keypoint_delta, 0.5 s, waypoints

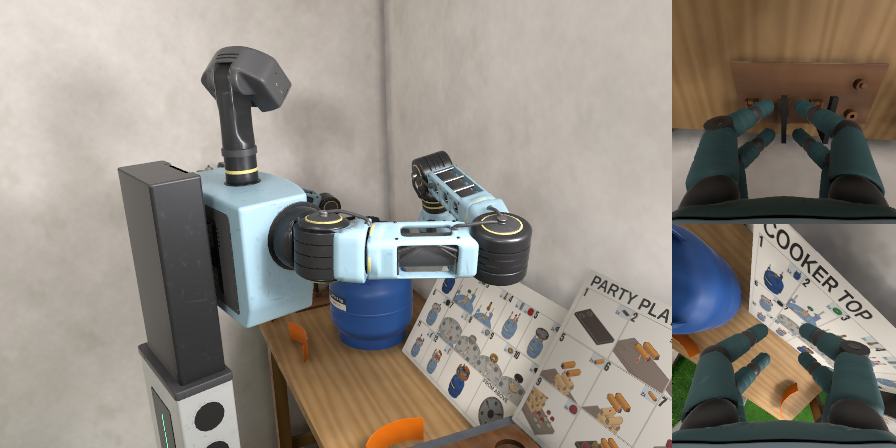R 212 474 1177, 14 96 24, 86 0 -50, 32, tips 19 -24 131, 19 24 131, -19 24 131, -19 -24 131. L -50 690 1631, 0 100 0, -92 0 -40, 20, tips 19 18 131, 19 -18 131, -19 -18 131, -19 18 131. Base. Camera 1466, -2 31 95, 100 5 0

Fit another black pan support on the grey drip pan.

R500500500504500498496500502t500501500i500500500m500500500r500500500 L501502500508501504490501496t500495500i500505500m500504500r500495500 B500500500
